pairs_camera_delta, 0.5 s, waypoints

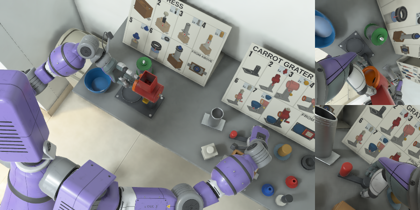R 375 141 1382, 2 34 94, 45 -84 30, 46, tips 15 17 124, 24 77 125, 6 77 125, -10 40 66. L -77 -89 1316, 84 50 -21, -2 -35 -94, 66, tips 16 -8 125, 24 -89 126, 6 -89 125, -10 -43 55. Base. Camera 1369, -1 -34 -94

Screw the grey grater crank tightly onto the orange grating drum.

R: grip=-18 thumb thumb_x=+0 thumb_y=+9 thumb_z=+0 index index_x=+0 index_y=-10 index_z=+0 middle middle_x=+0 middle_y=-10 middle_z=+0 ring ring_x=+0 ring_y=+0 ring_z=+0 | L: position x=+0 y=+0 z=+0 rotation rx=-0.1 ry=+0.1 rz=+0.0 grip=-15 thumb thumb_x=+2 thumb_y=-36 thumb_z=-7 index index_x=-2 index_y=+19 index_z=-2 middle middle_x=+0 middle_y=+19 middle_z=-3 ring ring_x=+0 ring_y=+0 ring_z=+0 | base forward=+0 left=+0 turn_left=+0.0
